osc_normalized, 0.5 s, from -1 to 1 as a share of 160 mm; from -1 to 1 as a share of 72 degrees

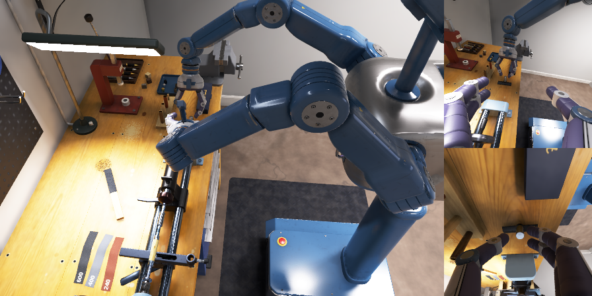R 650 -228 973, 0 44 -90, -100 0 0, 29, tips 0 -23 145, 12 22 146, -12 23 146. L 592 2 1175, 0 -89 -46, -99 -6 12, 94, tips 0 56 146, 12 -56 147, -12 -55 147. Camera 452 686 1860, 6 -65 -76, -100 -9 0

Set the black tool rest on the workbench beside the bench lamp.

[0.000, -0.101, 0.269, 0.000, 0.000, 0.000, 0.54, 0.000, 0.000, 0.000, 0.000, 0.000, 0.000, 0.000, 0.000, 0.000, 0.000, 0.000, 0.000, 0.000, 0.000, 0.000, -0.50, 0.000, 0.000, 0.000, 0.000, 0.000, 0.000, 0.000, 0.000, 0.000]
